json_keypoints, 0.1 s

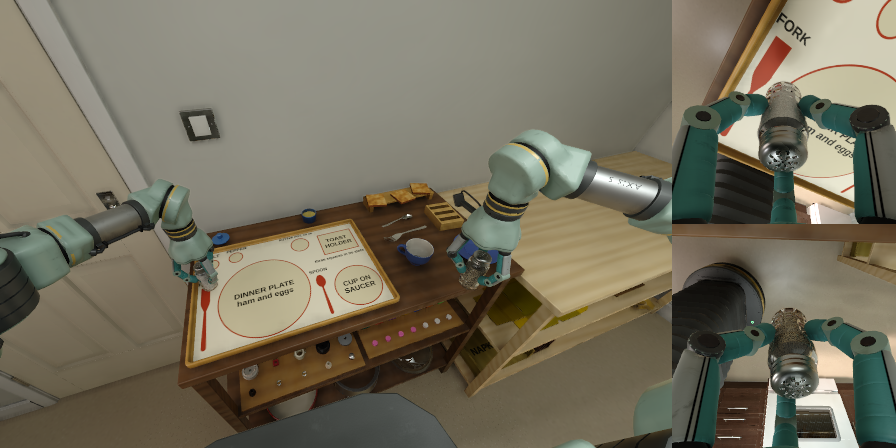R 372 -387 235, 0 0 -100, -42 -91 0, 32, tips 0 -17 145, 22 16 146, -22 16 146. L 625 192 104, 0 0 -100, 94 -35 0, 33, tips 0 23 146, 21 -12 146, -22 -13 146. Base. Head -15 40. Camera 110 -25 651, 74 -20 -65, -27 -96 0
{"right": {"points": [372.1, -386.7, 354.8, 383.1, -363.5, 234.7, 361.2, -410.8, 234.9], "thumb": [0.0, -17.0, 145.0], "index": [22.1, 16.2, 146.3], "middle": [-22.5, 16.4, 146.1]}, "left": {"points": [624.4, 191.8, 223.8, 649.5, 182.7, 103.9, 600.0, 201.2, 103.7], "thumb": [0.0, 23.4, 145.8], "index": [21.4, -12.3, 146.2], "middle": [-21.7, -12.6, 145.8]}, "base": [0.0, 0.0, 0.000], "head": [-0.270, 0.698]}

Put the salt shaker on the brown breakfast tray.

{"right": {"points": [371.8, -386.6, 355.3, 379.8, -370.4, 235.2, 364.2, -403.9, 235.3], "thumb": [0.0, -9.4, 141.5], "index": [0.2, 9.2, 136.4], "middle": [-1.4, 8.7, 136.3]}, "left": {"points": [624.4, 191.7, 224.3, 642.7, 185.1, 104.4, 606.9, 198.5, 104.2], "thumb": [0.0, 10.7, 139.9], "index": [2.5, -2.5, 136.4], "middle": [-3.6, -3.0, 136.2]}, "base": [41.5, -7.3, 0.020], "head": [-0.270, 0.696]}
